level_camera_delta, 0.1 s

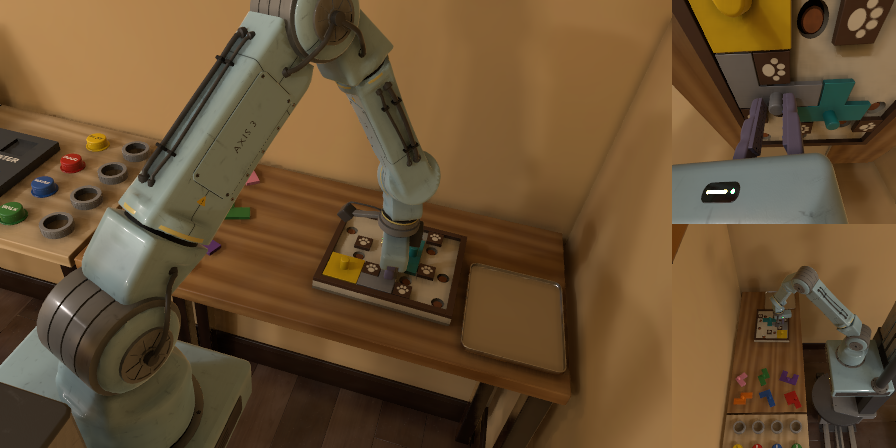R 148 680 701, -1 100 1, 13 -1 99, 21. Base. Camera 726, 5 65 76, 100 -7 0

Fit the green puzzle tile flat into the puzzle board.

R500493501500500500509 B500500500
